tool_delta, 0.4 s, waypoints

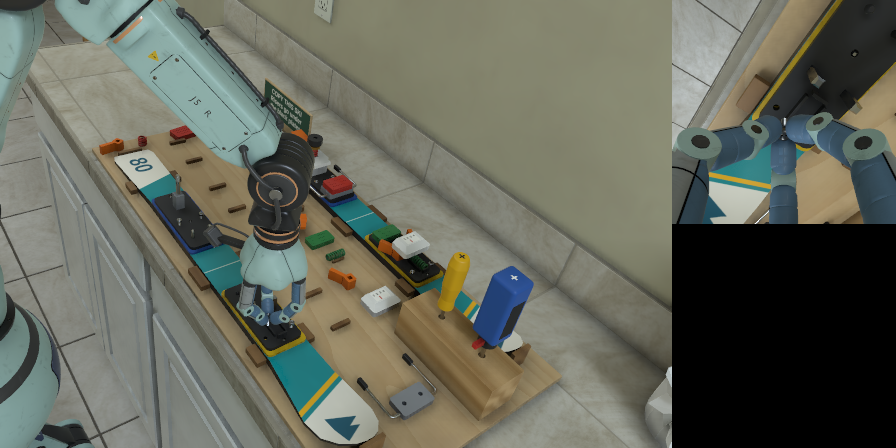R -9 665 616, 0 100 1, 74 -1 67, 5, tips 0 -10 146, 9 5 146, -9 5 146. Base. Camera 750, 8 62 78, 99 -13 0

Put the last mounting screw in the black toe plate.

R495495514501499501495t500506497i494495497m506498497 B500500500
